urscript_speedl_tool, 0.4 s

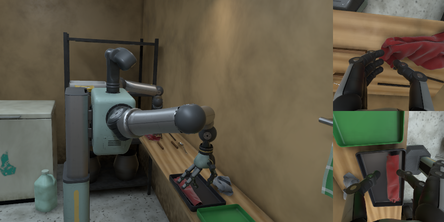R 194 583 1132, 0 100 0, -95 0 -31, 36, tips 0 -28 145, 23 100 132, 0 26 147, -23 102 129. L -37 633 1987, 1 100 0, -30 0 95, 21, tips 0 20 145, 23 -18 147, 0 -19 146, -23 -19 146. Base. Camera 691, 1 23 97, 100 -6 0

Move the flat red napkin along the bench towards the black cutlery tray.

speedl(in_tool([0.000, 0.000, 0.000, 0.00, 0.00, 0.00]), a=5) # right
rq_move(181) # right
set_thumb([0.000, 0.000, 0.000]) # right
set_index([0.000, 0.000, 0.000]) # right
set_middle([0.000, 0.000, 0.000]) # right
set_ring([0.000, 0.000, 0.000]) # right
speedl(in_tool([0.002, -0.004, 0.039, 0.00, 0.00, 0.00]), a=5) # left
rq_move(170) # left
set_thumb([0.000, 0.023, 0.000]) # left
set_index([0.000, -0.024, 0.000]) # left
set_middle([0.000, -0.022, 0.000]) # left
set_ring([0.000, -0.021, 0.000]) # left
set_base([0.000, 0.000, 0.000])
